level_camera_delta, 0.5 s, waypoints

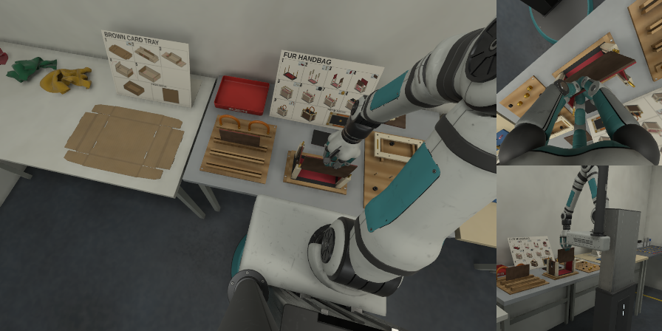R 290 722 321, -7 99 -11, 20 13 97, 5, tips 0 -4 145, 9 -3 150, 6 12 146, -6 12 146, -10 -4 147. Base. Camera 938, 0 92 39, 100 0 0

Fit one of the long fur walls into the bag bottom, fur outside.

R500550500500500501495t500513492i474508483m495482490r508481487l521507485
